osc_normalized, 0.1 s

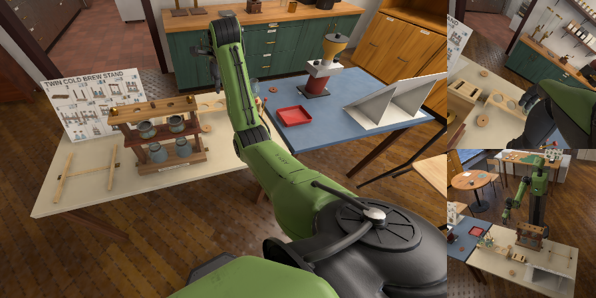R 663 -259 326, 0 0 -100, 96 -29 0, 68, tips 15 5 125, 24 88 125, 7 88 125, -10 40 66. Base. Head -25 52. Camera 114 -32 685, 56 -26 -79, -42 -91 0

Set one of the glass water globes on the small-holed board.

[0.001, -0.005, 0.000, 0.000, 0.000, 0.000, -0.42, 0.000, 0.000, 0.000, 0.000, 0.000, 0.000, 0.000, 0.000, 0.000, 0.000, 0.000, 0.000, 0.161, -0.002, -0.046, 0.000, 0.000]
